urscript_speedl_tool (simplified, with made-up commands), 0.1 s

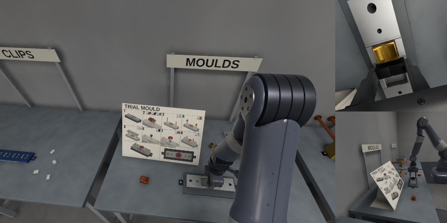R 201 739 307, 0 100 0, -10 0 -100, 45. Base. Camera 796, 0 69 72, 100 0 0

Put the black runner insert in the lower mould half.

speedl(in_tool([-0.001, 0.001, 0.052, 0.00, 0.00, 0.00]), a=5)
rq_move(172)
set_base([0.000, 0.000, 0.00])
